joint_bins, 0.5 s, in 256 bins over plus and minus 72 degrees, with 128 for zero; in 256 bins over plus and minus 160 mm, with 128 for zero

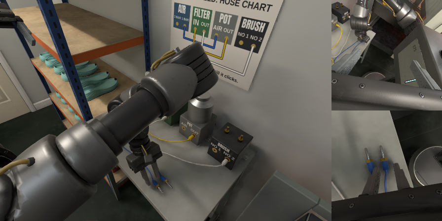R joints 106 23 -134 129 -72 3 124, 353 -319 33, -19 -38 -90, -90 44 0, 31. L joints 93 38 -33 128 -64 41 -53, 321 75 462, -24 -83 -50, -96 13 24, 110. Torso joints 780. Camera 82 -489 631, 69 31 -66, 43 -90 2

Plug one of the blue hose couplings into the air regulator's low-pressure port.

126 129 127 127 128 125 127 71 128 128 128 128 128 128 128 255 128
